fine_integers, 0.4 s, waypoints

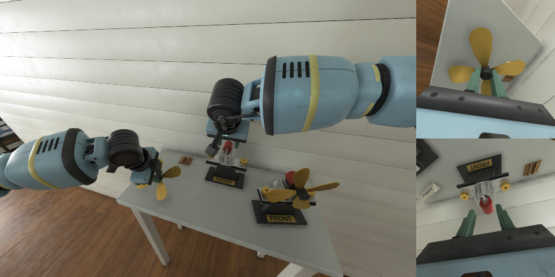R 604 -31 1004, 51 -11 -86, 22 98 1, 46. L 555 222 874, 37 -7 -93, 93 6 37, 23. Base. Head 4 34. Camera 218 7 1280, 83 6 -56, 8 -100 0
60398,-3100,100431,2865,25839,-693,4559,55464,22186,87419,19371,20224,2962,2288,0,0,0,779,5921

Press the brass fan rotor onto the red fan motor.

62654,-3726,101431,3356,29842,-209,4559,55167,13135,90419,17305,16412,6011,1210,-8,0,1,806,5931
